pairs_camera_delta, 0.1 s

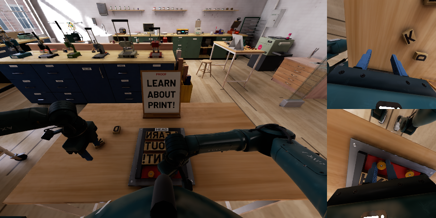R 36 269 455, 0 76 64, -82 37 -44, 24. L -294 173 455, 0 77 64, -2 -64 77, 55. Base. Head 0 40. Camera 533, 0 -77 -64

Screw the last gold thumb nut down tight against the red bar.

R: position x=+1 y=+0 z=+0 rotation rx=+0.0 ry=+22.2 rz=+18.7 grip=-10 | L: position x=+0 y=+0 z=+0 | base forward=+0 left=+0 turn_left=+0.0
